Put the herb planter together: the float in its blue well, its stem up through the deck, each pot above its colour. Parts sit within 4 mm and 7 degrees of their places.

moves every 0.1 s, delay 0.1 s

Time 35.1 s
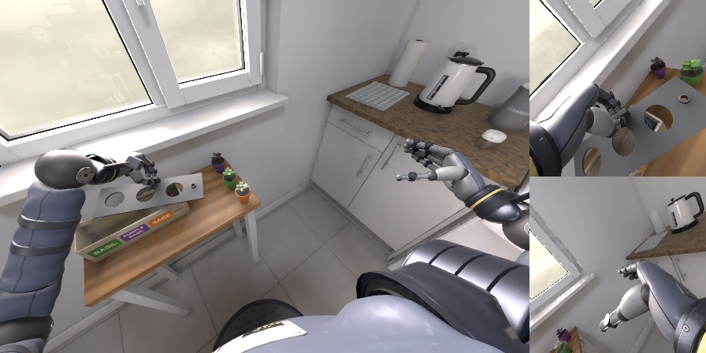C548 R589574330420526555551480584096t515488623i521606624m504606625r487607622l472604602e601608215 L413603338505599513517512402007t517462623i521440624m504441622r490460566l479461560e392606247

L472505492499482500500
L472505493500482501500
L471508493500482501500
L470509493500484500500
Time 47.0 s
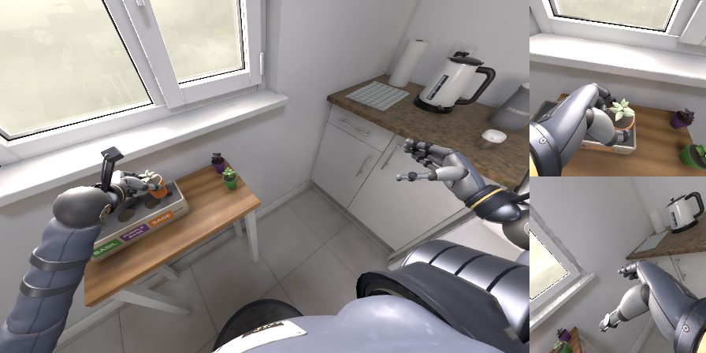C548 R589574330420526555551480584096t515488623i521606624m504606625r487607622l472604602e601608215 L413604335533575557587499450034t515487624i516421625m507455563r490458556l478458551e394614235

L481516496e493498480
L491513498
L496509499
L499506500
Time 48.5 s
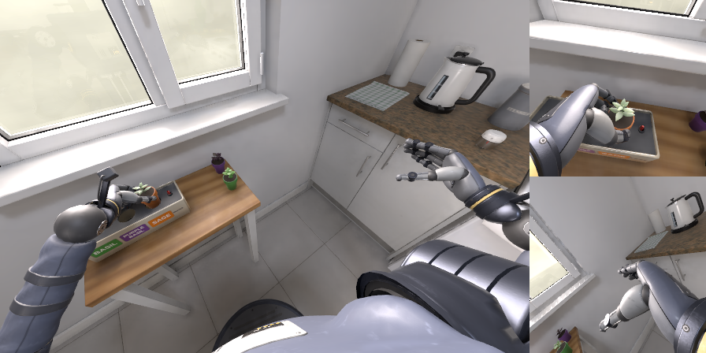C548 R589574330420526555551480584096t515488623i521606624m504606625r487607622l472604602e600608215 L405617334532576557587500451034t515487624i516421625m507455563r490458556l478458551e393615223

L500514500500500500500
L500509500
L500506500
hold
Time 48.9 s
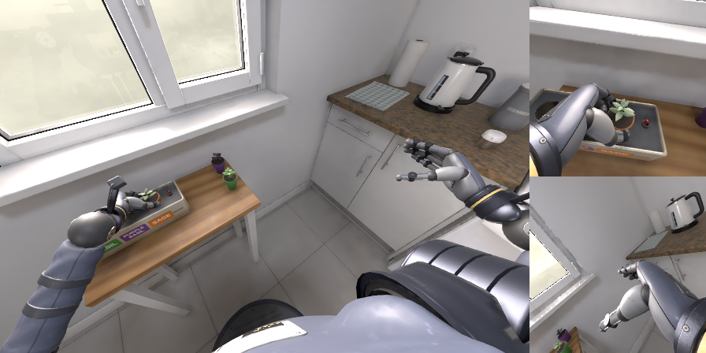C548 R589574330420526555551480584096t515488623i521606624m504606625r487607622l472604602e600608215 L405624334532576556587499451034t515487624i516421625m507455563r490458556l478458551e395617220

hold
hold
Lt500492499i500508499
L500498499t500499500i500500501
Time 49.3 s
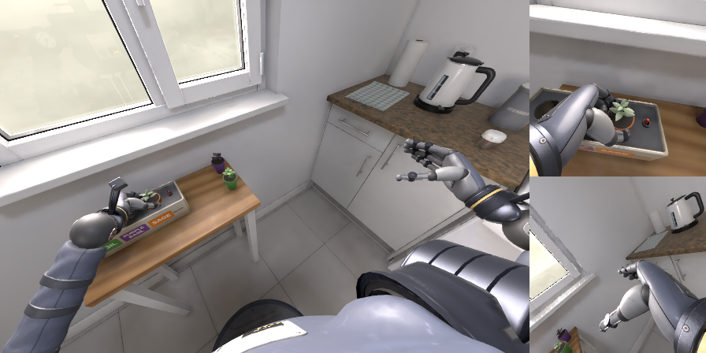C548 R589574330420526555551480584096t515488623i521606624m504606625r487607622l472604602e600608215 L405625334532576557587499451034t515487624i516421625m507455563r490458556l478458551e395617220

L500497499t500501500i500498500
L499496499t500503500i500498500
L498490496t500504500i500497499
L497482494t500508500i500493500m500501503r500501502l500501501
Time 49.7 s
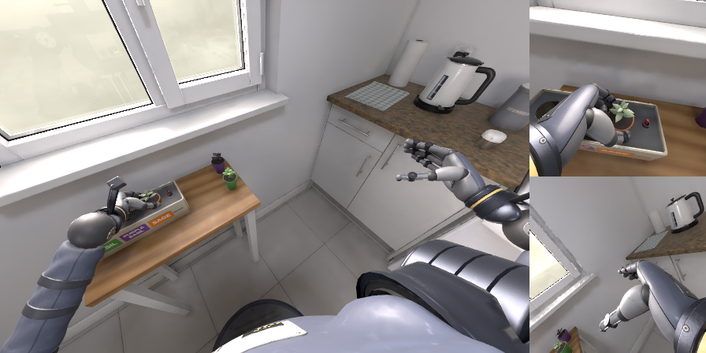C548 R589574330420526555551480584096t515488623i521606624m504606625r487607622l472604602e600608215 L405623333532576557587499451038t515489624i515418626m507455563r490458556l478458551e395617220

L498472494i500492500m500501507l501503503e489490505
L502464498m500502507r500501506l500501504e489489514
L511465509501499499500m499500506r500501504l500501503e497494527
L519473521m499500505l500499504
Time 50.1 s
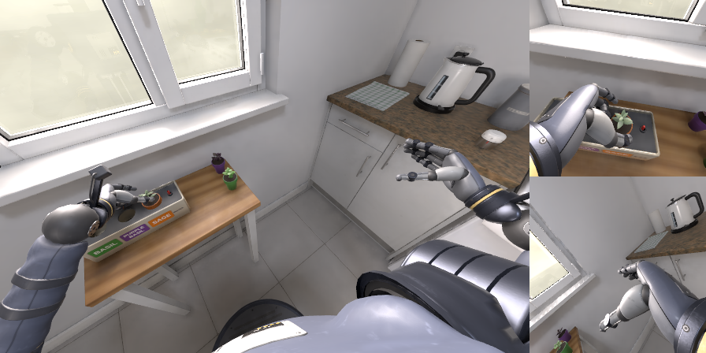C548 R589574330420526555551480584096t515488623i521606624m504606625r487607622l472604602e601608215 L405610332532576557588499452048t515496624i515410625m507457570r490460560l478460554e391613223

L528485532502499499500r500500502l501501504
L533494538502499499500m500500502l501501504
L535503541502498499500r500500502
L534509541502498500500r500500502
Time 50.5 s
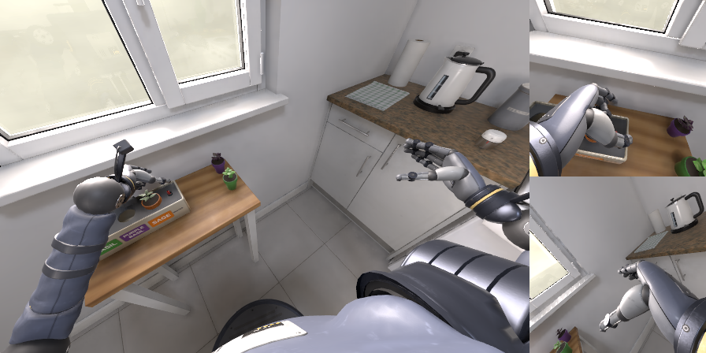C548 R589574330420526555551480584096t515488623i521606624m504606625r487607622l472604602e601608215 L417605346532574559588499453049t515497624i515410625m506457574r490460563l478461559e397614240

L534514540503498499500r500500502e529503531
L533517540r500500502e528501528
L532519540502499499500e530500527
L532520539503498499500e524495526
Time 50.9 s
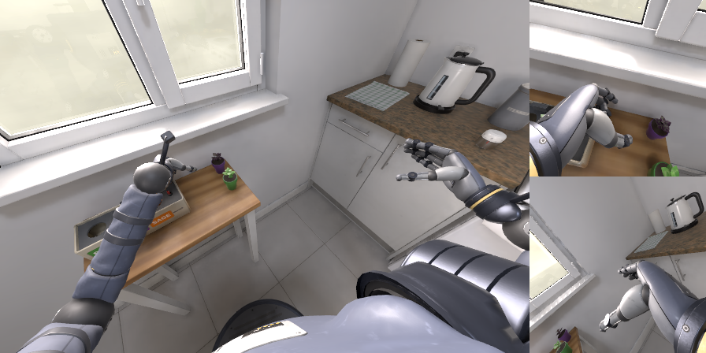C548 R589574330420526555551480584096t515488623i521606624m504606625r487607622l472604602e601608215 L432611364532572562589499455049t515497624i515410625m506456574r490460566l479461560e410616255

L530520536e517491524
L525519532502499500500e518492521
L518517524e518496515
L512513517e514498510
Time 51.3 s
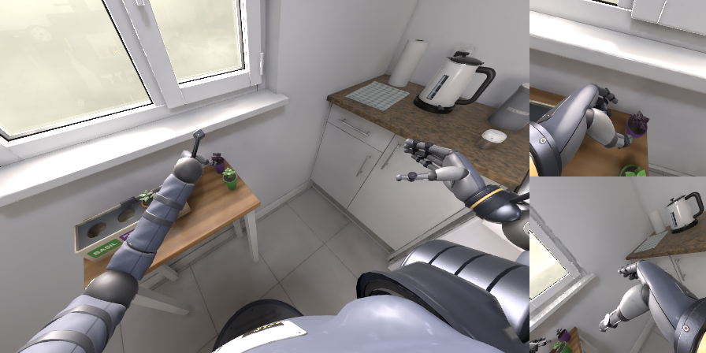C548 R589575330420526555551480584096t515488623i521606624m504606625r487607622l472604602e600608215 L444619379531570565590500457049t515497624i515410625m506456574r490460566l479461560e420613266

L506509510e508498506
L503506506
L501504503
L501503502
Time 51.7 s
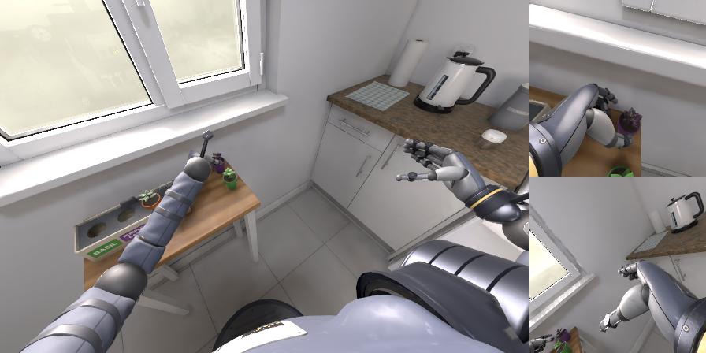C548 R589574330420526555551480584096t515488623i521606624m504606625r487607622l472604602e600608215 L447623383531570565590500457049t515497624i515410625m506456574r490460566l479461560e424612269

hold
hold
hold
L501506503t500498500i500501500
L502511507t500493500i500506500m500500499r500500499l500500499
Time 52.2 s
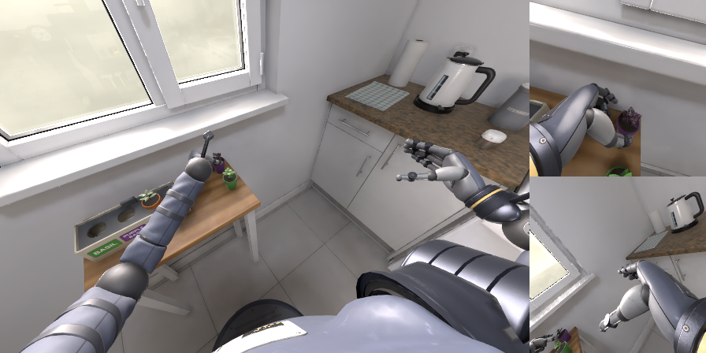C548 R589575330420526555551480584096t515488623i521606624m504606625r487607622l472604602e600608215 L447623383531570565590500457049t515497624i515410625m506456574r490460566l479461560e425612269

L505515510t500498500i500501500m500500501r500499500l501500500
L506516510500499499500t500493500i500507500m500500499r500500499l501500499
L504514509t499500500i499500500m500500501r500500501l500500501
L503509507t500501500i499500500
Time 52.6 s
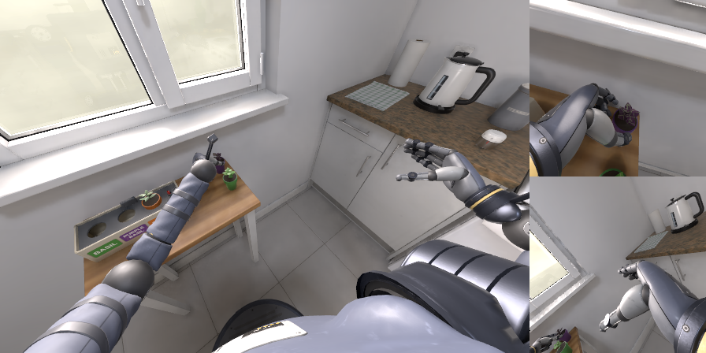C548 R589575330420526555551480584096t515488623i521606624m504606625r487607622l472604602e600608215 L449629387531570565591500458042t515492624i515414626m506457574r490460566l479461559e428611271

L502506504t500502500i500498500
L501504503
hold
hold
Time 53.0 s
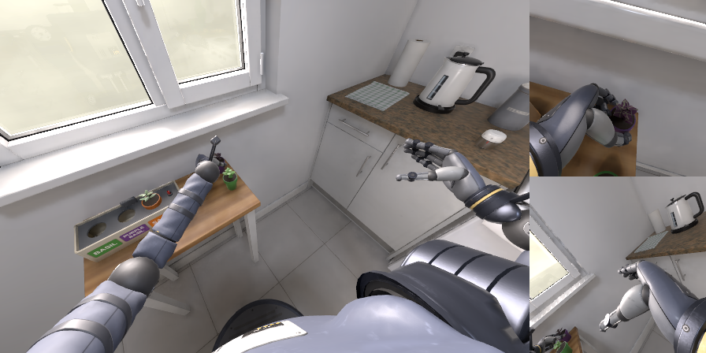C548 R589574330420526555551480584096t515488623i521606624m504606625r487607622l472604602e600608215 L450633389531569565591499458042t515492624i515414626m506457575r490460566l478461560e430611272

hold
Lt500495500i500504500
hold
Lt500495500i500504500
Lt500496500i500505500
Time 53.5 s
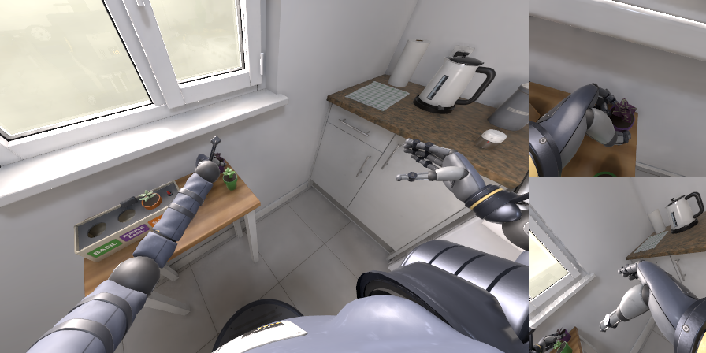C548 R589574330420526555551480584096t515488623i521606624m504606625r487607622l472604602e600608215 L450632389531569565591499458037t515489624i515417626m506457575r490460566l478461560e430611272

Lt500501500
Lt500498500i500503500m500500499r500500499l501500499
Lt501492499i501507499m500500497r500500498l501500498
Lt501485499i501512499r500500497l501500497
L500496499t501485498i501512498m500500497r500500497
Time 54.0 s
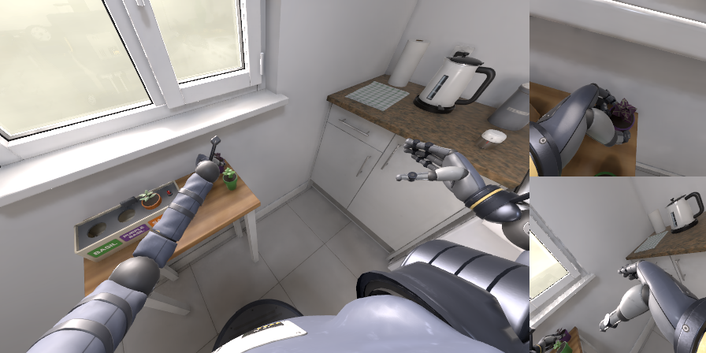C548 R589574330420526555551480584096t515488623i521606624m504606625r487607622l472604602e600608215 L450632389531569565591499458034t515488624i515420625m506456573r490460565l479461559e430611272

L500489497t501484498i501515498m500500497r500500497l501500497
L500479492m500500497r500500497
L499469485m500500497r500500497l501500498e487500496
L495462477m500500497r500500497l500500498e482501493
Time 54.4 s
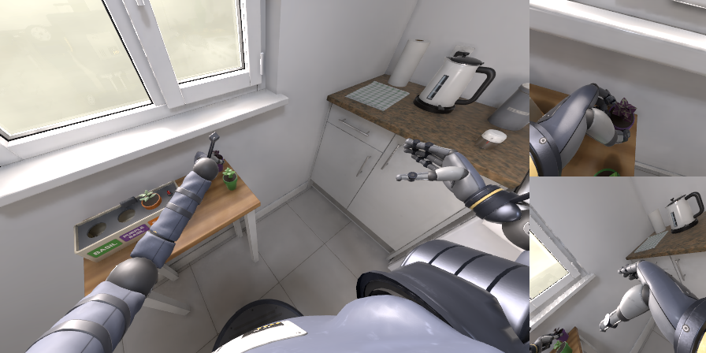C548 R589575330420526555551480584096t515488623i521606624m504606625r487607622l472604602e600608215 L450626387531569565591499458033t515486624i515420625m506456569r490460561l479461555e429611272

L490458471500499500500e481502491
L486459467500499500500m500500497r500499497l500500498e479500489
L482461465500499500500e468493490
L479464464500499500500m500500497l500499498e465491489
